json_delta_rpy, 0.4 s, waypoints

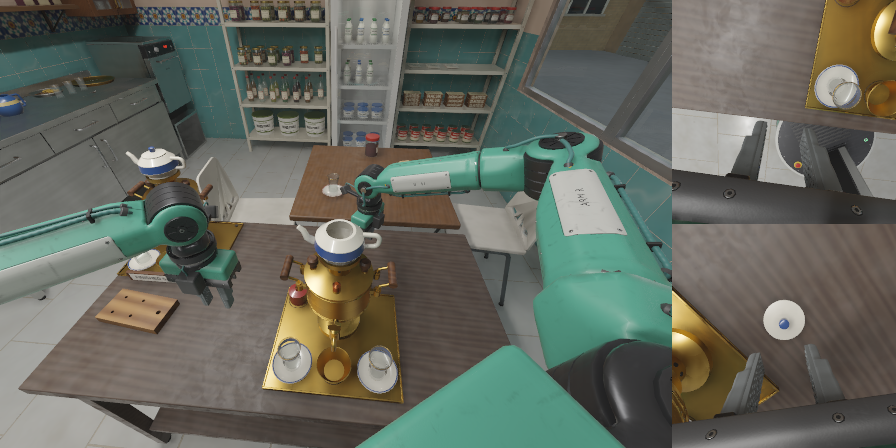R 619 -396 863, 0 1 -100, 46 -89 0, 40. L 501 22 991, 1 1 -100, -58 -82 -1, 33. Base. Head -27 40. Camera 131 -41 1434, 68 -35 -65, -46 -89 0

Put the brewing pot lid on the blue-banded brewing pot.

{"right": {"position": {"x": -0.8, "y": 0.2, "z": -112.7}, "rotation": {"roll": -0.4, "pitch": 0.0, "yaw": 0.0}}, "left": {"position": {"x": -0.1, "y": -0.2, "z": -0.5}}}
